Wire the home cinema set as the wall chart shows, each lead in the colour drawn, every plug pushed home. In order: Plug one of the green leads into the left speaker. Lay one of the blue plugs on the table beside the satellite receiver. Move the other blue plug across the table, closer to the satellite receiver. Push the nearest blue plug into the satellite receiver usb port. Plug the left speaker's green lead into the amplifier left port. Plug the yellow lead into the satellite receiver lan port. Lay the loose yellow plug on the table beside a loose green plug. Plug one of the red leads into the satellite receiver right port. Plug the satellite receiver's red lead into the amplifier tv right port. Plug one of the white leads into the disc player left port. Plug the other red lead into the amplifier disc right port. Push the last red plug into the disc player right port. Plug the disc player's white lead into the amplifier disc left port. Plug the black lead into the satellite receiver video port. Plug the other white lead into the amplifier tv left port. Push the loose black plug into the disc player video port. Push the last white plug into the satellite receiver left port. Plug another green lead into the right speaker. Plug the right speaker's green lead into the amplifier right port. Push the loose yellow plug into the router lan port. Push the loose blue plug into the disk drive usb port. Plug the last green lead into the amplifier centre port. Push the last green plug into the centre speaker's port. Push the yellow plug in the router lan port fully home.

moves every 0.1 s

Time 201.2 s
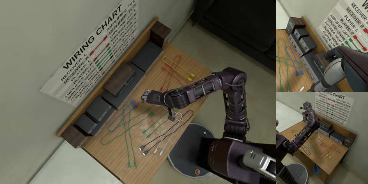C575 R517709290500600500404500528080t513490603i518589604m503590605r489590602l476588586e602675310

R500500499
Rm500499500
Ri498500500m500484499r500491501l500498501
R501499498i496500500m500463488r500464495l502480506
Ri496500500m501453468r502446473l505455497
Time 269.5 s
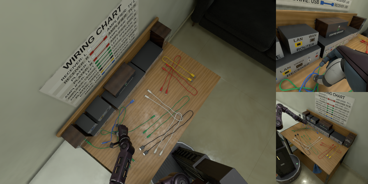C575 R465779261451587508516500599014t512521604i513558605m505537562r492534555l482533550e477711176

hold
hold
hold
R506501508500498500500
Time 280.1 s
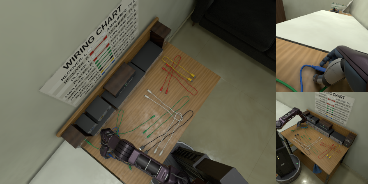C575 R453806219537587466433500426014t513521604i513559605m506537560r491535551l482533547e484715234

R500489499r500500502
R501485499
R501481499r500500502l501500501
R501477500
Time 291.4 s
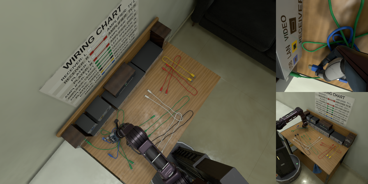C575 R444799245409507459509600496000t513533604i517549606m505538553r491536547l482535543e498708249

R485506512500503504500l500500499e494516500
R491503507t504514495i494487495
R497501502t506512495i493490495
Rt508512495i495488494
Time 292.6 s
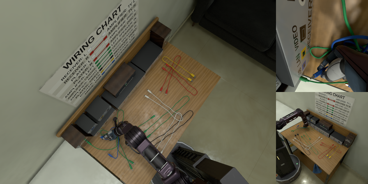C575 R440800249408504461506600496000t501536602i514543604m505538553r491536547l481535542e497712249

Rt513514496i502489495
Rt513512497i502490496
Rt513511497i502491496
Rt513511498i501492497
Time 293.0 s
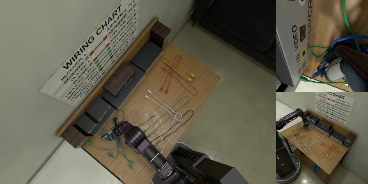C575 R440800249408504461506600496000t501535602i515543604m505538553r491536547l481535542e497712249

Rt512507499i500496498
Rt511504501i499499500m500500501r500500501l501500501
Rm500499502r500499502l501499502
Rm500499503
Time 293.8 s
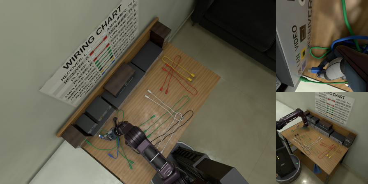C575 R440800249408504461506600496000t508532605i514548606m505537556r491535550l482534545e497712249

Rt505508498
Rm500500501
hold
Rr500500501l501500501
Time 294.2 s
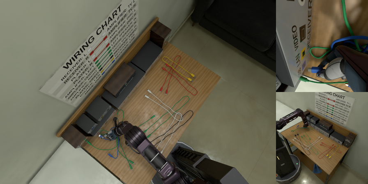C575 R440800249408504461506600496000t509532605i514548607m505537556r491535550l482534545e497712249

hold
hold
hold
hold
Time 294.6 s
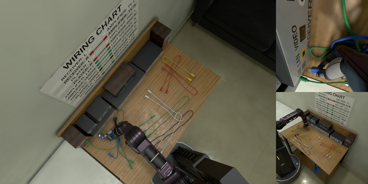C575 R440800249408504461506600496000t509532605i514549607m505537556r491535551l482534546e497712249

hold
hold
hold
hold
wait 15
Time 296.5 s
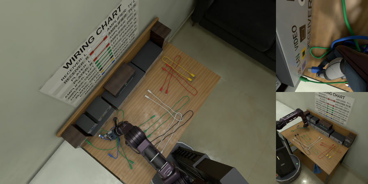C575 R440800249408504461506600496000t509532605i514549607m505537556r491535551l482534546e497712249

R499499500497502497500e496500496
R498498500494504493500
R498498500493505491500e492497491
R498498501493505492500e490497488
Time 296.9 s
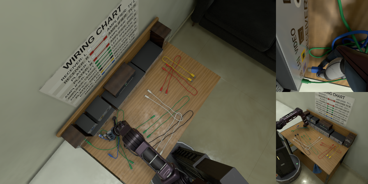C575 R439800249407510466515598487000t509532605i514549607m505537556r491535551l482534546e495710246

R498498501493505492500
R498498501494504492500
R498498501496502495500
R497498501
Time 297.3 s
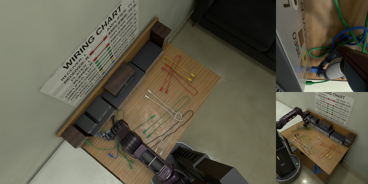C575 R438800250406516469523595479000t509532605i514549607m505537556r491535551l482534546e493709243

R497499502499500499500
R497499502499500498500
R497499503498500498500
R497499503498500498500
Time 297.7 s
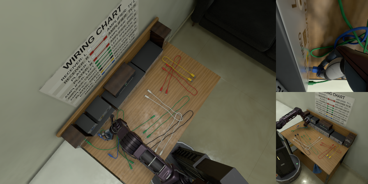C575 R437799251407518469526594476000t509533605i513549607m505537556r491535551l482534546e492710243

R498499502498500498500
R499499501
Rt504509498i501490497
R499500501t505509498r500500499
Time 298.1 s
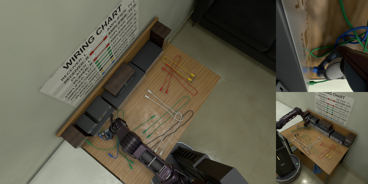C575 R437799252407518468527593475000t508533605i513549607m505537556r491535551l482534546e492710243

Rt505512497i502487496l500500499
R499499502t506518493i504480492
R498499503t507524490i505474489m500500498r500501498l500501498
Rt507524490i505473488
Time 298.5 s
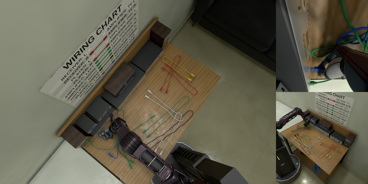C575 R436799252407519468527593475000t507536604i513550607m505537556r491535549l482534545e492711243

R499500502m500500498r500501498
Rm500501498l500500499
hold
hold
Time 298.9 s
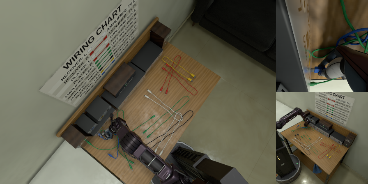C575 R436800252407519468527593475000t506537604i514550607m505538553r492536548l482535543e492711243

R498496502
R497495502
hold
hold
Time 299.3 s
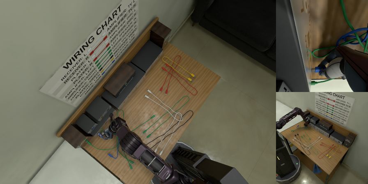C575 R436799253407519468528593475000t505538603i514550607m505538553r492536548l482535543e492711243

hold
R496496501
R495496501
R495496501
R495497501
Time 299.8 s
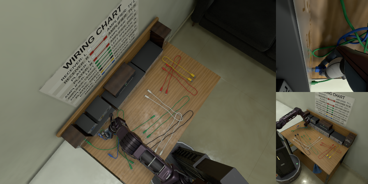C575 R436799253407519468528593475000t505538603i513551607m505538553r492536548l482535543e492710243

hold
hold
R495497501t511522489i506468484r500500499
R494496502t512528485i507462479
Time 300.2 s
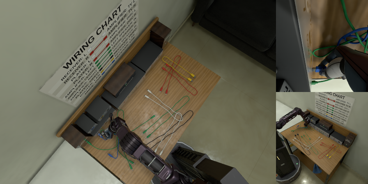C575 R436799253407519468528593475000t504539603i513551607m505538553r492536548l482535543e492710243

Rt512528484i508461478
Ri508461478
Rt513527485
hold
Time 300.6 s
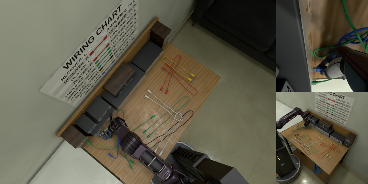C575 R436799253407520468528593475000t503541602i513552607m505538553r492536547l482535543e492711243

hold
R494496501
R493495501
R493495501
Rt514525486
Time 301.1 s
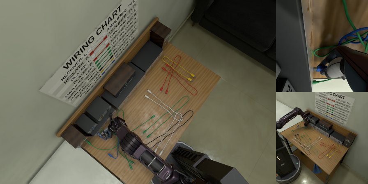C575 R435799253407520468528592475000t503541602i513552607m505538553r492536547l482535543e492711243

hold
hold
R493495502
R492495503
Rt513526486
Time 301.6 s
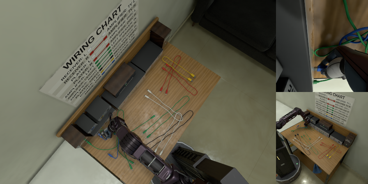C575 R435798253407520468528592474000t502542601i513553607m505539553r492536547l482535543e492711243

hold
hold
hold
R492495502
R492494502
